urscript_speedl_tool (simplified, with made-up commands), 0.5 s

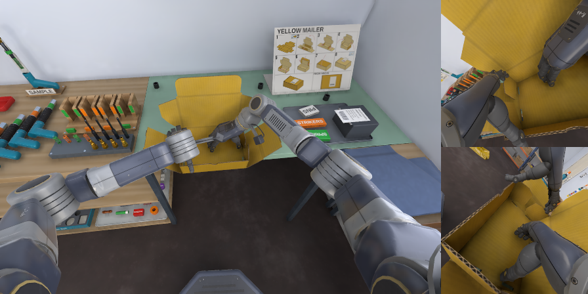R 18 624 495, -3 99 11, -99 -2 -13, 92, tips 14 -8 124, 19 99 125, 4 98 125, -12 99 122, -28 99 105. L -119 576 437, -3 100 9, 31 9 -95, 96, tips 12 36 106, 21 -130 107, 5 -130 109, -13 -131 104, -31 -125 83. Base. Camera 1399, 0 78 63, 100 0 0

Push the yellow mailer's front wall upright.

right: speedl(in_tool([0.000, 0.000, 0.000, 0.00, 0.00, 0.00]), a=5)
right: rq_move(52)
right: set_thumb([0.000, 0.000, 0.000])
right: set_index([0.000, 0.000, 0.000])
right: set_middle([0.000, 0.000, 0.000])
right: set_ring([0.000, 0.000, 0.000])
right: set_little([0.000, 0.000, 0.000])
left: speedl(in_tool([0.041, -0.010, 0.002, -0.01, -0.05, -0.51]), a=5)
left: rq_move(0)
left: set_thumb([0.007, 0.000, -0.001])
left: set_index([0.000, 0.000, 0.000])
left: set_middle([-0.001, -0.002, -0.002])
left: set_ring([0.000, 0.000, 0.000])
left: set_little([0.000, 0.000, 0.000])
set_base([0.000, 0.000, 0.000])
